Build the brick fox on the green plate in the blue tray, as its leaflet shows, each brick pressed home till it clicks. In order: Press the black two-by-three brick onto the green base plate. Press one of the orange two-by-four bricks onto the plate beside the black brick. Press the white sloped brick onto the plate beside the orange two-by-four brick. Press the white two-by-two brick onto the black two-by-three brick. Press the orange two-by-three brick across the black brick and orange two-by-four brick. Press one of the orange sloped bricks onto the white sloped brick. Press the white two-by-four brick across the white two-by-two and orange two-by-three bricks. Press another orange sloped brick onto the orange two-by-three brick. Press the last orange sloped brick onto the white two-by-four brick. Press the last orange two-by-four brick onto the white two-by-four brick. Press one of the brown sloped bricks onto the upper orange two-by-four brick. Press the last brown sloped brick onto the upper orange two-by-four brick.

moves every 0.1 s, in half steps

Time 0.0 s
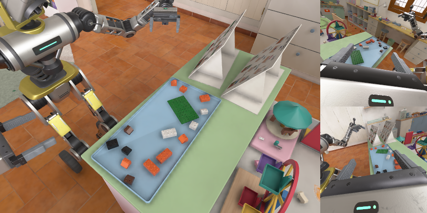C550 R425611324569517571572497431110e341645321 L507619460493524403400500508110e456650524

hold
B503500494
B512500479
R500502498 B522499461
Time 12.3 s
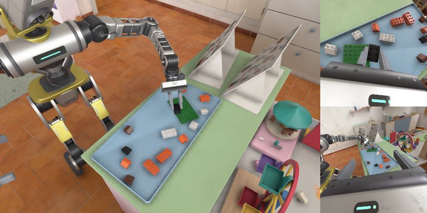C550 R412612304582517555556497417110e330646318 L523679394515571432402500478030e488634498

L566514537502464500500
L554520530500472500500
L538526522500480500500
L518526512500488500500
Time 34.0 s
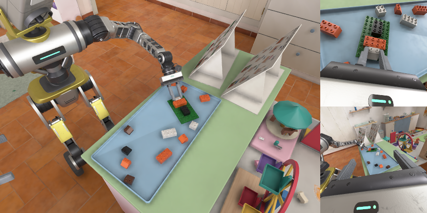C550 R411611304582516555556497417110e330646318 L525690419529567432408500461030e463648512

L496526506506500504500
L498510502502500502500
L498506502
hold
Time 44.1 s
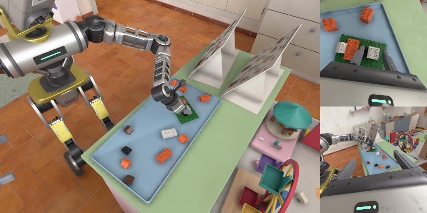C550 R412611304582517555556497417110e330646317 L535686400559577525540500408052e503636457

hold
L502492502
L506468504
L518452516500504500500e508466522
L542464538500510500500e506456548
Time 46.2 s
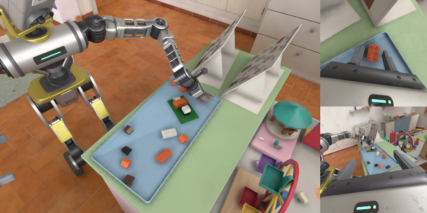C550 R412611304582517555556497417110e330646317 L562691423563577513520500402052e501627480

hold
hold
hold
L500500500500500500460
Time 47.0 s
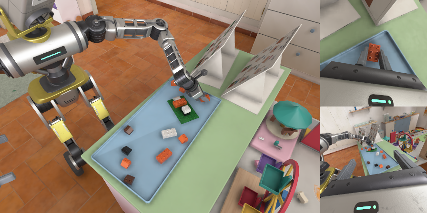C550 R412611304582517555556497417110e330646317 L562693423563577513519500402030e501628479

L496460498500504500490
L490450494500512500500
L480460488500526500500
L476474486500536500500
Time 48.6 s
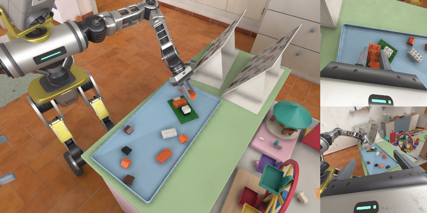C550 R412611304582517555556497417110e330646317 L539676412546576454430500429030e490612501

L468494486500538500500
L468496486500538500500
L468498488500538500500
L470500488500534500500
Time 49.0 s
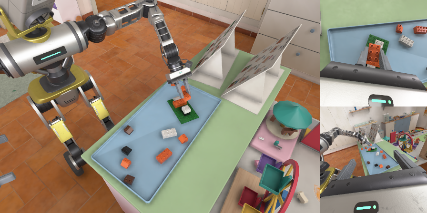C550 R412611304582517555556497417110e330646317 L532675409531576444413500451030e488610503

L476506490500526500500
L486512494500516500500
L494516498500508500500
L498518500
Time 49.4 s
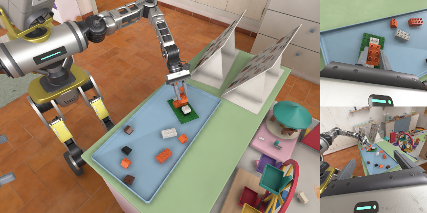C550 R412611304582517555556497417110e330646317 L530677408525576440408500461030e488610503

L500514500
L500510500
L500506500
L500504500
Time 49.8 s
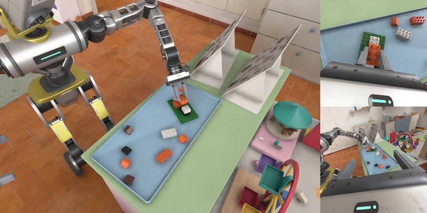C550 R412611304582517555556497417110e330646317 L529679408525576441408500461030e489611502

L500504500
hold
hold
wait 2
L502514500
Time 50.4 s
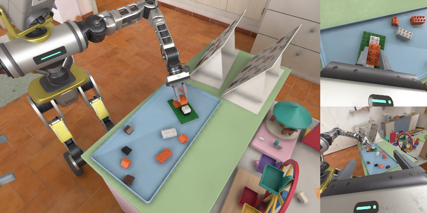C550 R412611304582517555556497417110e330646317 L529680408525576441408500461030e489611502

L502526498502500500500
L502524496
L502516496
L502510498
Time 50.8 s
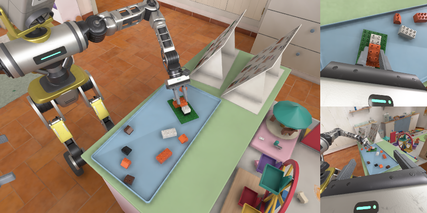C550 R412611304582517555556497417110e330646317 L530684407525577441408500461030e490613500

L500508498
L500508500
L500508500
L498514504502500502500
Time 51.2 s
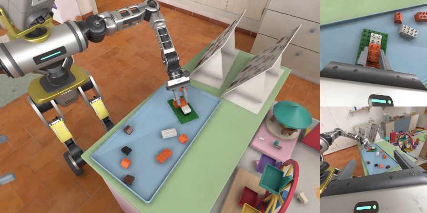C550 R412611304582517555556497417110e330646317 L530686407526577441408500461030e491614500

L496526506504500504500
L496536508508498506500
L494542512510498506500
L494544512
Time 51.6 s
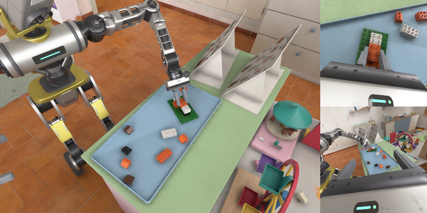C550 R411611304582516555556497417110e330646318 L530687407526576441408500460030e491614499

L494542512
L496528506506500504500
L498512502504500502500
L498508502502500502500
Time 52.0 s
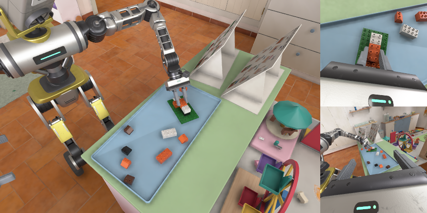C550 R412612304582517555556497417110e330646318 L530687407526576441408500460030e491614500

hold
hold
L500500500500500500500
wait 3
L500500500500500500517
hold
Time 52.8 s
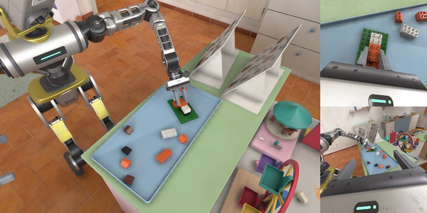C550 R412611304582517555556497417110e330646317 L530687407526576441408500460036e491614500

hold
hold
hold
L500480504502498500500
L498456508502494500500
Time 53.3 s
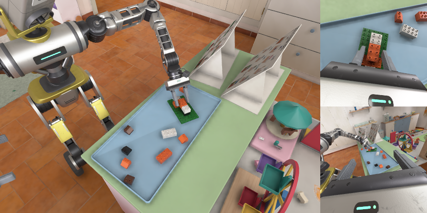C550 R412611304582517555556497417110e330646317 L530685407526577441408500460047e490613500

L496454522502484500500
L496472538502472502500
L496486546502466502500
L494492548502464502500
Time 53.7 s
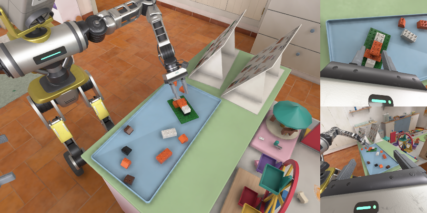C550 R412611304582517555556497417110e330646317 L529678414535578448417500444047e486608505

L494494548502464502500
L494496548504466504500
L492500550504466504500
L492500548502464504500
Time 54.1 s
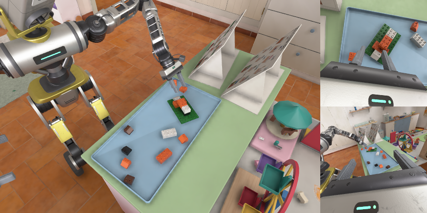C550 R412611304582517555556497417110e330646317 L528677425546580461434501424047e481604509

L492502548502464504500
L492504550502464504500
L490504548502466504500
L490504548502466504500
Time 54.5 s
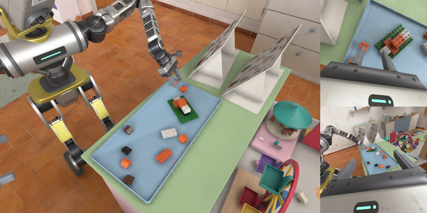C550 R412611304582517555556497417110e330646317 L526677436552582475457500410047e478601512

L490506548502466504500
L490508550502464504500
L490510550502464506500
L490512548500466506500
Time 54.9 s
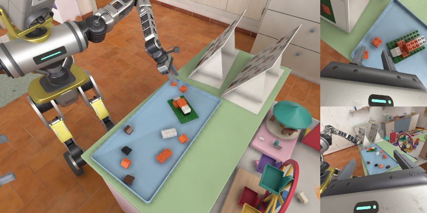C550 R412611304582517555556497417110e330646317 L524679446554584490482500402047e475600513

L490518540500472504500
L492524530502478502500
L496524518502488502500
L498520506
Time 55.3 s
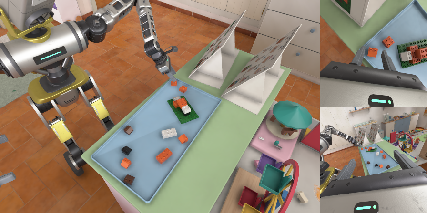C550 R412611304582517555556497417110e330646317 L523683453553585500499500400047e476600513

L500516500
L500512500
L500506500
hold
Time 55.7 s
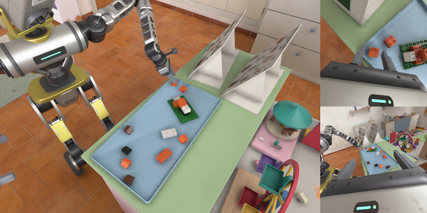C550 R412611304582517555556497417110e330646317 L522686453553585500499500400047e477601512

hold
L502504496498498500491
L502510494
L502522496500500500500
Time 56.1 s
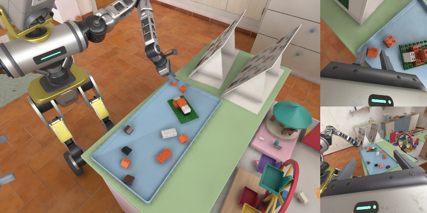C550 R412611304582517555556497417110e330646317 L523687453553585499499500400038e478602512

L500532498
L500530500
L498520500
L498510500
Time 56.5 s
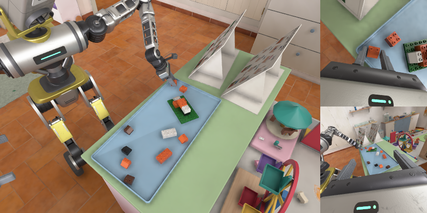C550 R412611304582517555556497417110e330646317 L523693452553585500499500400038e480604510

hold
hold
hold
L500500500500500500462
hold
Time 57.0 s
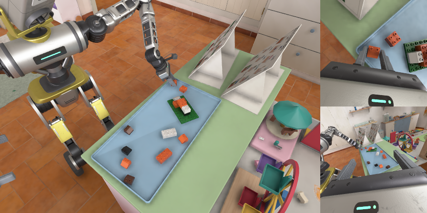C550 R412611304582517555556497417110e330646317 L523693453553585500499500400030e481604510

hold
hold
L502484498500502500500
L502458494500506500500
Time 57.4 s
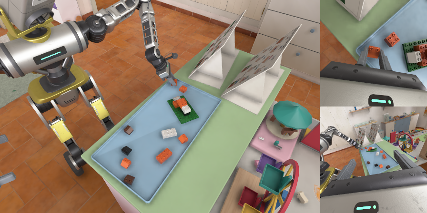C550 R412611304582517555556497417110e330646317 L523691452553585499498500400030e480604510

L502448484500514500500e476486516
L504458470500528500500e482490512
L506470460500538500500e490494506
L506478456500540500500
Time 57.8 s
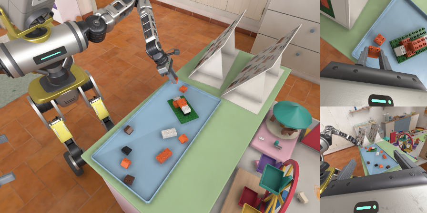C550 R412611304582517555556497417110e330646317 L524682445551585488476500403030e476601513

L506480456500538498500
L506482458500538500500
L506484458498540500500
L504486458498540500500
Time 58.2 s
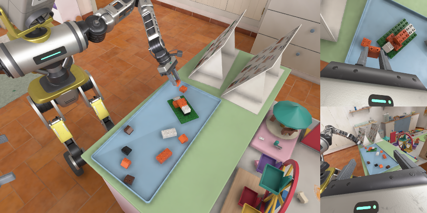C550 R412611304582517555556497417110e330646317 L525678436546585473449500414030e477601512

L504486458500540500500
L504488458500540500500
L504490458500540500500
L502490460500540500500
